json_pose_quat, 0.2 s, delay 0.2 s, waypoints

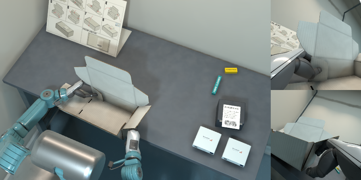R 478 6 894, 55 46 -70, 72 15 67, 54, tips 15 13 124, 16 82 124, 4 82 125. L 582 257 853, 24 -93 -29, -89 -8 -45, 0, tips 22 -45 121, 20 -61 125, 4 -55 123. Base. Camera -143 -414 2454, 44 28 -85, 51 -86 -1
{"right": {"position": [0.478, 0.006, 0.894], "rotation": [0.102, 0.532, 0.753, 0.375], "gripper": 0.054, "thumb": [0.015, 0.013, 0.124], "index": [0.016, 0.082, 0.124], "middle": [0.004, 0.082, 0.125]}, "left": {"position": [0.582, 0.257, 0.853], "rotation": [0.241, 0.497, -0.633, 0.543], "gripper": 0.000, "thumb": [0.022, -0.045, 0.121], "index": [0.020, -0.061, 0.125], "middle": [0.004, -0.055, 0.123]}, "base": [0.000, 0.000, 0.000]}

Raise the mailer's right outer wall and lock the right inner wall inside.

{"right": {"position": [0.479, 0.012, 0.890], "rotation": [0.092, 0.521, 0.767, 0.361], "gripper": 0.055, "thumb": [0.015, 0.011, 0.125], "index": [0.024, 0.081, 0.125], "middle": [0.004, 0.083, 0.126]}, "left": {"position": [0.583, 0.252, 0.849], "rotation": [0.237, 0.498, -0.635, 0.540], "thumb": [0.019, -0.065, 0.112], "index": [0.020, -0.040, 0.117], "middle": [0.004, -0.051, 0.122]}}
